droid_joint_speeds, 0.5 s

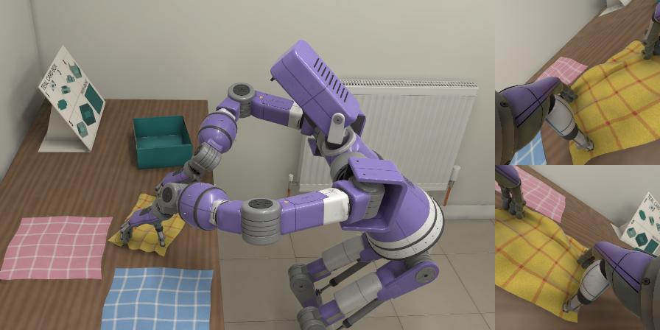R joints 132 32 -107 103 54 -80 100, 598 -105 15, 1 -1 -100, 93 -36 1, 83, tips 15 -1 125, 21 99 125, 4 96 125, -12 94 122. L joints 132 28 -108 80 70 -46 46, 678 68 15, 2 0 -100, -95 32 -2, 90, tips 15 6 124, 21 -99 125, 4 -100 125, -13 -100 122. Torso joints 268. Base. Camera 551 1277 1051, -11 -84 -54, -99 10 6

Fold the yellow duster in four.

[0.00, 0.00, 0.00, -0.01, 0.00, 0.00, 0.00, 0.68, 0.003, 0.076, -0.007, -0.002, -0.044, 0.003, 0.000, -0.024, -0.001, 0.000, -0.005, 0.000, 0.00, 0.00, 0.00, -0.01, 0.01, 0.00, -0.01, 0.23, -0.005, -0.015, -0.001, 0.000, 0.020, 0.000, 0.000, 0.013, -0.002, 0.000, 0.018, 0.000, 0.000, 0.000, 0.000, 0.000]
